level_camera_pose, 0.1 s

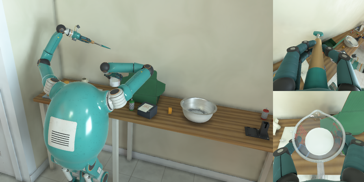R -150 774 1765, 22 65 73, 96 0 -28, 94, tips 0 -56 146, 12 57 147, -12 54 147. L -369 524 1919, 79 46 42, 55 -21 -81, 11, tips 0 14 145, 12 -14 146, -12 -13 146. Base. Camera 1027, 2 45 89, 100 -3 0
R462693691522565573596500472094t500500500i500500500m500500500 L408631730579546542555479419011t500500500i500500500m500500500 B500500500

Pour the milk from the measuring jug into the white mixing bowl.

R462693691522564573596499472079t500536496i500471499m500471498 L408631730579545542555478419000t500469481i500530483m500523489 B499494499
